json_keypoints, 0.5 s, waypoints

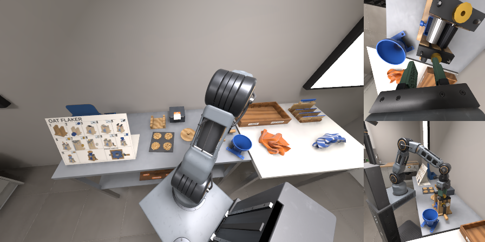R 149 -434 216, -4 3 -100, 99 -16 -4, 36. Base. Head -44 49. Camera -4 112 742, 47 -46 -76, -70 -72 0
{"arm": {"points": [153.8, -438.5, 335.9, 121.6, -429.9, 217.3, 176.7, -438.8, 214.9]}, "base": [0.0, 0.0, 0.000], "head": [-0.774, 0.859]}

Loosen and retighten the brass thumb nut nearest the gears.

{"arm": {"points": [176.2, -442.0, 334.8, 150.1, -430.1, 215.0, 201.0, -453.1, 214.7]}}
